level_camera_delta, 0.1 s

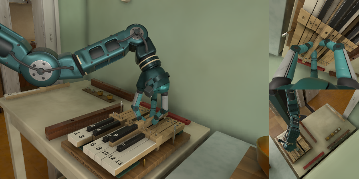R 69 286 557, 4 100 1, -74 2 67, 23, tips 0 -11 154, 21 12 152, -21 12 153. Base. Camera 358, 2 33 94, 100 -6 0

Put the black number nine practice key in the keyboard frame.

R500504500500500500485t500516492i498499499m502500499 B500500500
